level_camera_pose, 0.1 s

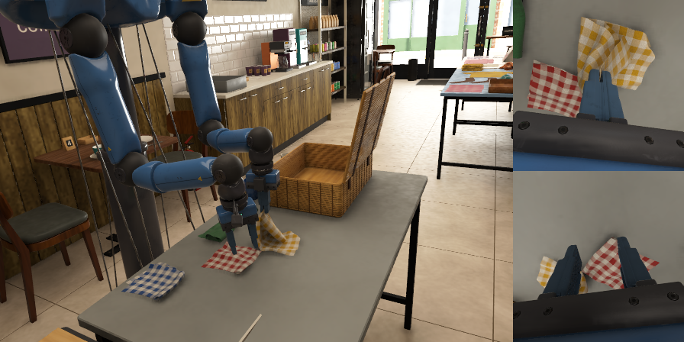R -73 535 903, 8 99 10, -96 11 -28, 47. L -13 533 1114, 0 100 -1, 96 0 -29, 2. Base. Camera 1451, -3 34 94, 100 7 0
R482634476508599510404511472047 L497633528500600499596500471002 B500500500

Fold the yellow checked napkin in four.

R484635477508599509408511463044 L495633530500600499599500485003
